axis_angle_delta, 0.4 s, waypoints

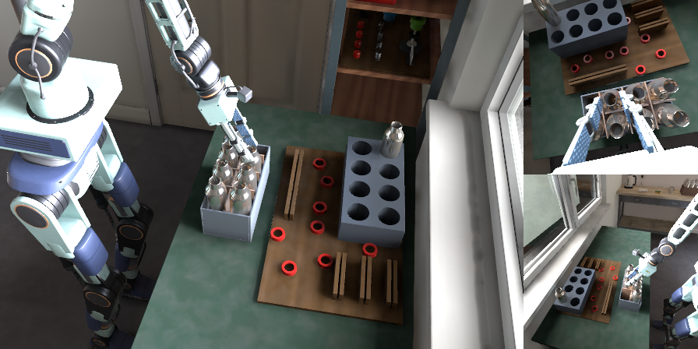R 454 70 183, 43 2 -90, 5 -100 0, 40. Base. Camera 669 -811 1101, -13 65 -75, 98 21 1

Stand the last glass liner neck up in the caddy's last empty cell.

position: 0.1 0.0 0.2; rotation: -0.26 0.87 0.41 0.1; gripper: 4.1
base: 0.0 0.0 0.0
